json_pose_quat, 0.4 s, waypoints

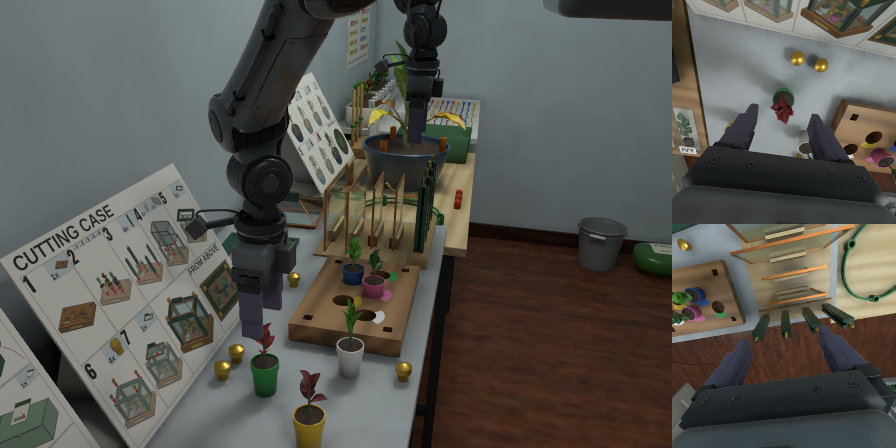R 290 -303 276, 0 0 -100, 0 -100 0, 94. L 440 268 128, 0 0 -100, -1 -100 0, 70. Base. Camera 182 961 571, 20 -90 -38, -97 -23 3
{"right": {"position": [0.290, -0.303, 0.276], "rotation": [0.000, 1.000, 0.000, 0.001], "gripper": 0.094}, "left": {"position": [0.440, 0.268, 0.128], "rotation": [0.001, 1.000, -0.006, 0.000], "gripper": 0.070}, "base": [0.000, 0.000, 0.000]}

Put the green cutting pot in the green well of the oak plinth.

{"right": {"position": [0.290, -0.304, 0.275]}, "left": {"position": [0.439, 0.268, 0.052], "rotation": [0.001, 1.000, -0.007, 0.000]}}
